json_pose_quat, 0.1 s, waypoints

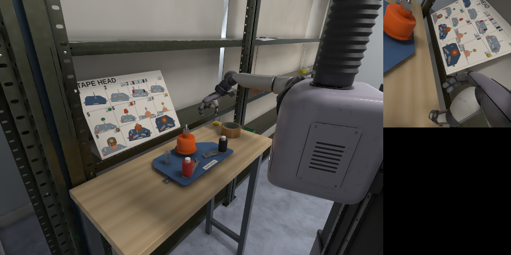R 416 -489 1007, -1 2 -100, 94 34 0, 48, tips 13 9 104, 20 69 105, 6 70 106, -8 34 55. Base. Camera 148 439 1370, 33 -85 -41, -93 -37 2
{"arm": {"position": [0.416, -0.489, 1.007], "rotation": [0.009, -0.572, -0.820, -0.005], "gripper": 0.048, "thumb": [0.013, 0.009, 0.104], "index": [0.020, 0.069, 0.105], "middle": [0.006, 0.070, 0.106], "ring": [-0.008, 0.034, 0.055]}, "base": [0.000, 0.000, 0.000]}

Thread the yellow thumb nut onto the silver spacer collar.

{"arm": {"position": [0.409, -0.569, 0.981], "rotation": [0.002, -0.684, -0.730, 0.000], "thumb": [0.013, 0.008, 0.105], "middle": [0.006, 0.069, 0.106]}, "base": [0.001, 0.000, 0.000]}
